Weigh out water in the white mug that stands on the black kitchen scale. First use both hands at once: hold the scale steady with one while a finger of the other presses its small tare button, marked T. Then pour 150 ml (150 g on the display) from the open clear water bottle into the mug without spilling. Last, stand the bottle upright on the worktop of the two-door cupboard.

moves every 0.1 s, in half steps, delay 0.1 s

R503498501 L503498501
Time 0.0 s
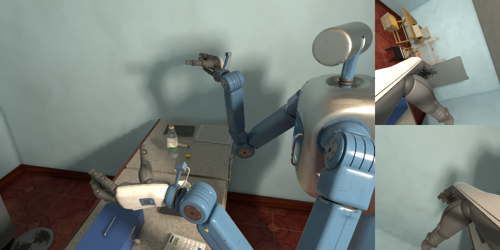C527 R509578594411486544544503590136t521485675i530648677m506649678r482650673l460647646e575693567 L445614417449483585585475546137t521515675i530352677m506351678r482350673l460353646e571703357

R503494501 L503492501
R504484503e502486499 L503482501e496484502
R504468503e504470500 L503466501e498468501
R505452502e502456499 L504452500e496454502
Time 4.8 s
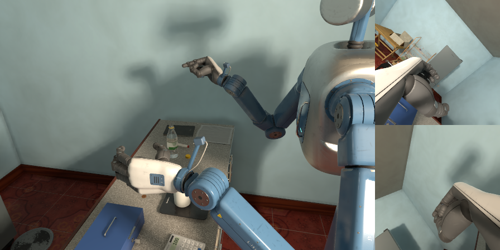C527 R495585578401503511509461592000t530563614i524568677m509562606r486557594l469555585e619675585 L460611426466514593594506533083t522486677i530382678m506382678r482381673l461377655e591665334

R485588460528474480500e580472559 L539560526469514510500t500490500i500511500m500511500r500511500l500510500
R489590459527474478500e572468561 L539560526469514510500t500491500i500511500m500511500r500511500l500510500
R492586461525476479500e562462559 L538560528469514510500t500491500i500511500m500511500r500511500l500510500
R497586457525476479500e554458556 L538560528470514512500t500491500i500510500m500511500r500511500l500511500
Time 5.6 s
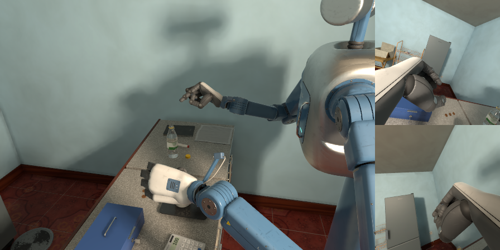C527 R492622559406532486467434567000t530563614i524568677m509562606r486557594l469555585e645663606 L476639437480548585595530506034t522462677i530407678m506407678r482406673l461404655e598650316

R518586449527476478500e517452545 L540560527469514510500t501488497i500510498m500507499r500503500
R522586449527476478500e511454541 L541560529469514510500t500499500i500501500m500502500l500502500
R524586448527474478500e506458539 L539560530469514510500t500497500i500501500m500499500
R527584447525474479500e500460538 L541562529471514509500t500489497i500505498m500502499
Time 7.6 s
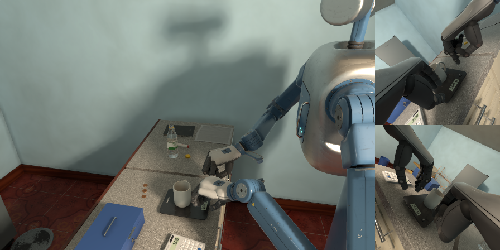C527 R522700499459590487414457472000t530563614i524568677m509562606r486557594l469555585e631657612 L517702464477595521569531435025t521457677i530410678m506410678r482410673l461407655e598664331

L502498499
hold
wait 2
R503496501 L502496499
hold
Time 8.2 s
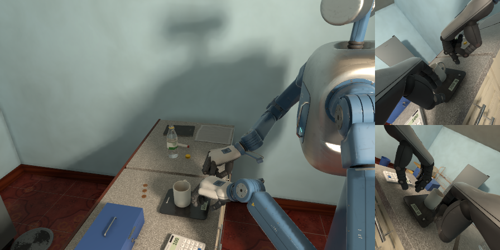C527 R522700499459591487414457472000t530563614i524568677m509562606r486557594l469555585e631656612 L517702464478595521569531435025t521457677i530410678m506410678r482410673l461407655e598664330

hold
hold
R498510492e489502496 L501524502
R494520487e488508488 L499548503500498500500
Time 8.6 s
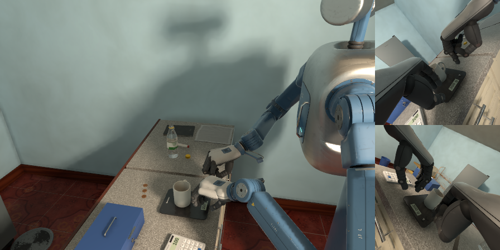C527 R522700499459591487414457472000t530563614i524568677m509562606r486557594l469555585e631656612 L517701464478595521569531435025t521457677i530410678m506410678r482410673l461407655e598664330

R492528484500498500500 L501562502
R493528486 L500552500
R496526487 L503540501
R497524490 L503530501
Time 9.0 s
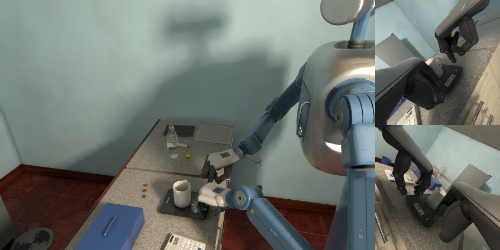C527 R520705496460591487414458471000t530563614i524568677m509562606r486557594l469555585e629658610 L517712464478595521570531435025t521457677i530410678m506410678r482410673l461407655e602666332

R499522494 L502520499
R499520498 L502512499
R500514500 L502506499
R500510500499500498500 L502504499
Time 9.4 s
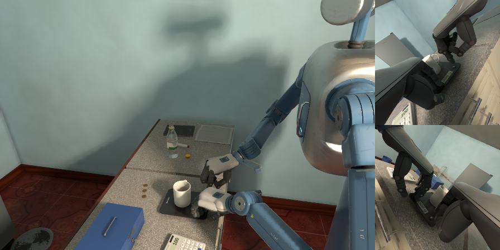C527 R519710495460591487414458471000t530563614i524568677m509562606r486557594l469555585e630661607 L517717464477595521570531435025t521457677i530410678m506410678r482410673l461407655e603667333

R502506499 L502502499
hold
hold
hold
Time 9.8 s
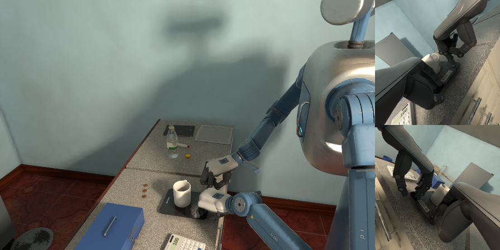C527 R519712495461591486414458471000t530563614i524568677m509562606r486557594l469555585e630661607 L517717464477595521570531435025t521457677i530410678m506410678r482410673l461407655e603667333

L503500501
L503502501
hold
hold
L502494499
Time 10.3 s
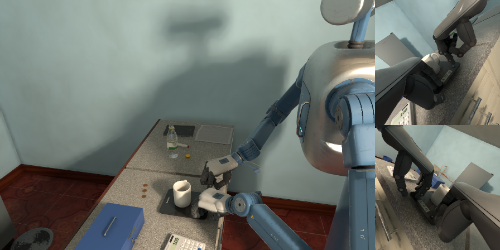C527 R519712495461591486414458471000t530563614i524568677m509562606r486557594l469555585e630661607 L517718464477595521570531435025t521457677i530410678m506410678r482410673l461407655e604667334

L502490499
L502490499
hold
L503502501
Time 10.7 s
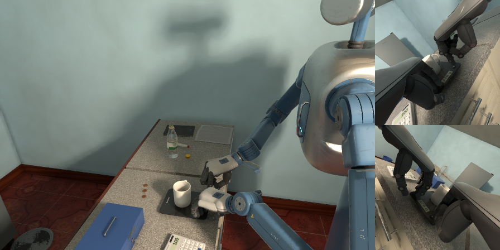C527 R519712495461591486414458471000t530563614i524568677m509562606r486557594l469555585e630661607 L517717464477595521570531435025t521457677i530410678m506410678r482410673l461407655e603667333

L503506501
L503508501
L502506499
hold
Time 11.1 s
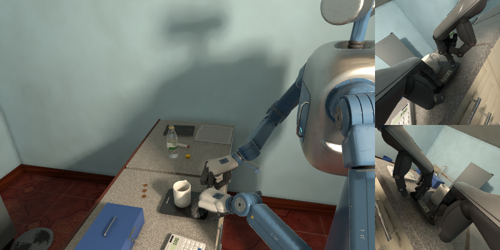C527 R519712495461591486414458471000t530563614i524568677m509562606r486557594l469555585e630661607 L517718464477595521570531435025t521457677i530410678m506410678r482410673l461407655e604667334

hold
R502506499
R502514499 Li500501500
R502516499
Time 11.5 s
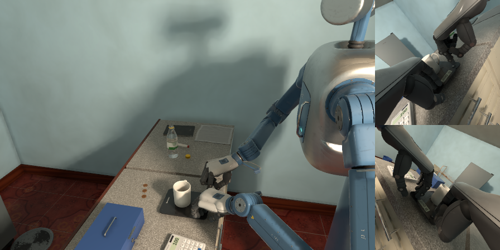C527 R519713495461591486414458471000t530563614i524568677m509562606r486557594l469555585e630661607 L517718464477595521569531435025t521457677i530410678m506410677r482410673l461407655e604667334

R503510501
R503506501 Lm499501501
R503504501
Li500501499
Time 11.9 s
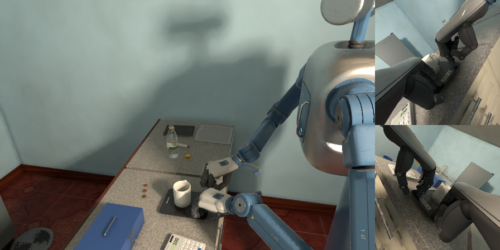C527 R519715495461591486414458471000t530563614i524568677m509562606r486557594l469555585e631662606 L517718464477595521569531435025t521457677i530411678m506410678r482410673l461407655e604667334

hold
Li500499500
hold
Lm501500500
R500492500
R500478500
R502458504501500502500e487484515
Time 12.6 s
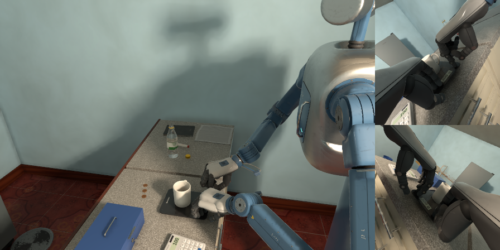C527 R519715495461591486414458471000t530563614i524568677m509562606r486557594l469555585e631662606 L517718464477595521569531435025t521457677i530410678m506411678r482410673l461407655e604667334

R504440509e487476524
R510430522499500503500e497466535
R516428541498500505500e515456548
R522432558497500508500
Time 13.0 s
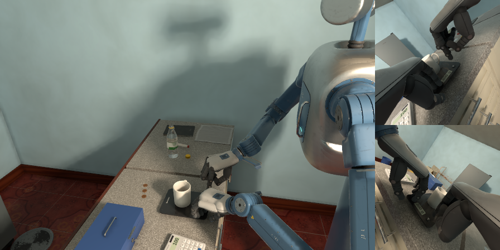C527 R520704497459590486414457471000t530563614i524568677m509562606r486557594l469555585e630658610 L517718464477595521569531435025t521457677i530410678m506411678r482410673l461407655e604667334

R524438568496500511500 Lm499500501
R524446568495498509500
R522454563495498509500
R515468544
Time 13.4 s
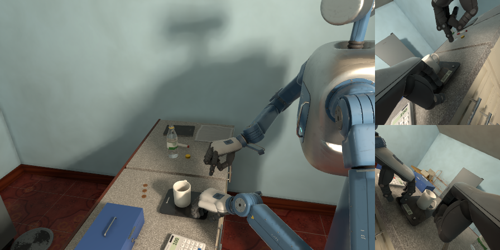C527 R524692509454587484417451472000t530563614i524568677m509562606r486557594l469555585e639646622 L517718464477595521569531435025t521457677i530410678m505411678r482410673l461407655e604667334

R508486521500500504500
hold
hold
hold
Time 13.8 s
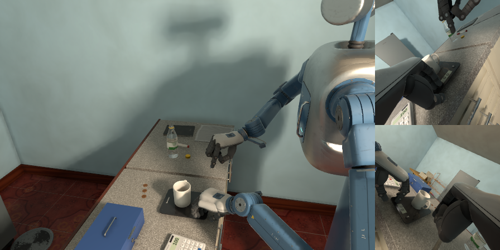C527 R526688515451586483419448472000t530563614i524568677m509562606r486557594l469555585e644640626 L517718464477595521569531435025t521457677i530410678m505411678r482410673l461407655e604667334

Ri500501500 Lm501500500
Rt499500511i499512503m500500505r500500501
Rt497490539i499539507m499504528r500497518l501497508
Rt494458559i500556505m497534559r498515555l500500537 Lm500500501
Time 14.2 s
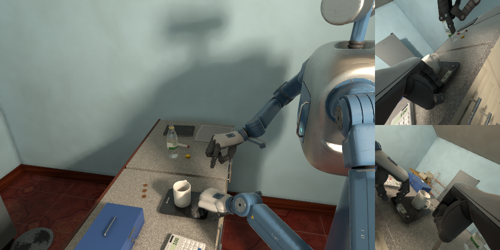C527 R526688515451586483419448472000t530563616i524570677m509562607r486557594l469555585e644640626 L517718464477595521569531435025t521457677i530410678m506411678r482410673l461407655e604667334

Rt493425548i504564497m497567562r497555575l495534565
Rt495433522i507542495m498579540r497589557l490577557
Rt498463501i506524495m500554513r499577522l492589522 L502504499
Rt499488497i503508498m500526501l497553497
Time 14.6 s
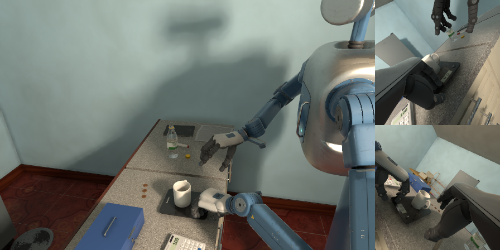C527 R525688515451586483419448472114t522496678i527641679m505623677r482607673l463587652e644640626 L517718464477595521569531435025t521457677i530410678m506411678r482410673l461407655e604667334

Rr500514498l501522492
Rl500508496 Lm500499501
Rl500506497
Re514516489
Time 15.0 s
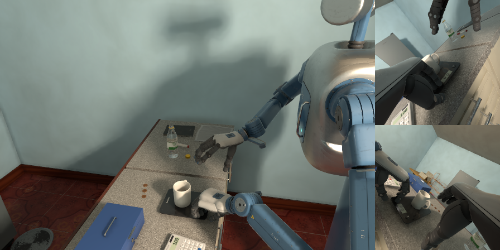C527 R526688515451586483419448472136t521485675i530649677m505649678r482650673l461644647e644640626 L517718464477595521569531435025t521457677i530410678m506411678r482410673l461407655e604667334

Re526528481
Re532534474
Re530532474 Lm499498500
R503498496e529532473
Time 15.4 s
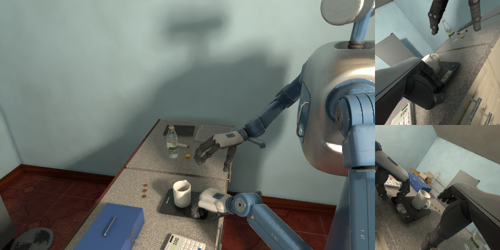C527 R525688515451586483419449472136t521484675i530649677m505649678r482650673l460647646e648644623 L517718464477595521569531435025t521457677i530410678m506411678r482410673l461407655e604668334

Re530532470
Re530532470 Lm500499501
Re531532467
Re531532467
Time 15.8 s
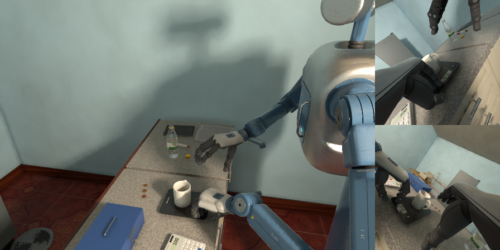C527 R526688515451586483419449472136t521484675i530649677m505649678r482650673l460647646e654650618 L517718464477595521569531435025t521457677i530411678m505410677r482410673l461407655e604667334

Re530532465
Re527532465
Re528532462
Re527530460 Lm500499502
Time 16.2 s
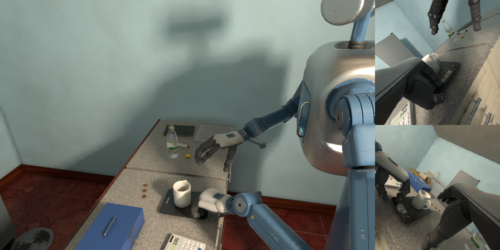C527 R526688515451586483419449472136t521484675i530649677m505649678r482650673l460647646e660656611 L517718464477595521569531435025t521457677i530410678m505410677r482410673l461407655e604668334

R501498497e526530458
Re526530456
Re526530456
Re525530455
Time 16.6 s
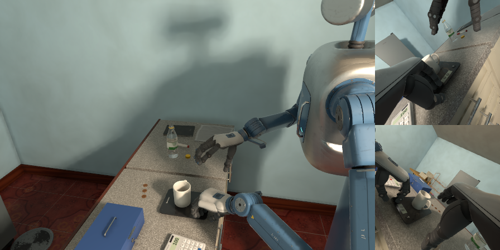C527 R526688515451586483419449472136t521484675i530649677m505649678r482650673l460647646e666662604 L517718464477595521569531435025t521457677i530410678m506411678r482410673l461407655e604667334

Re524530453
Re523530451
Re522528449 Lm500498501
Re521528447
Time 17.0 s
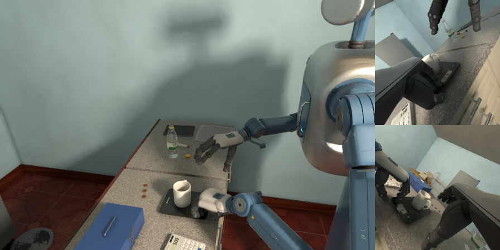C527 R526688515451586483419449472136t521484675i530649677m505649678r482650673l460647646e671667595 L517718464477595521569531435025t521457677i530410678m506411678r482410673l461407655e604668334

R501498497e519526447
Re519526447
Re517526443
Re518526440
